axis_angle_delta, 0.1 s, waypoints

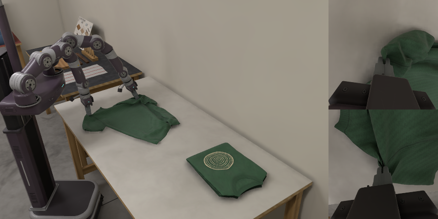R 240 176 48, 0 1 -100, 59 -81 -1, 3. L 535 390 49, 31 14 -94, 58 -81 7, 5. Base. Camera 944 -1673 1137, -9 86 -50, 100 7 -6

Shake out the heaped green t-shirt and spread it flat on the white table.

right position: -0.2 0.2 -1.8; rotation: 0.05 -1.00 0.01 0.3; gripper: 0.5
left position: -0.2 0.3 -1.8; rotation: -0.22 -0.97 -0.14 0.9; gripper: 0.6
base: 0.0 0.0 0.0
